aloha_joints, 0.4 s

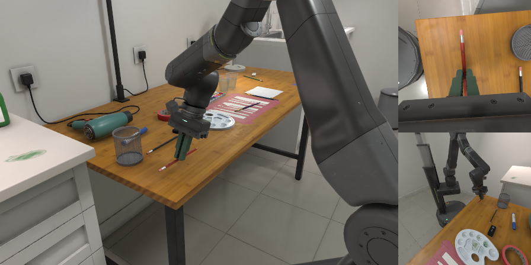R joints 62 43 77 22 59 63, 324 -478 46, 31 11 -94, 67 -73 13, 6. Torso joints 326. Camera 391 257 457, -15 -90 -42, -99 17 -1
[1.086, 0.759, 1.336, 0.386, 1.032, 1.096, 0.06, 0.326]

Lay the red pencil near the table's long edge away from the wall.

[1.091, 0.745, 1.425, 0.400, 0.985, 1.019, 0.03, 0.326]
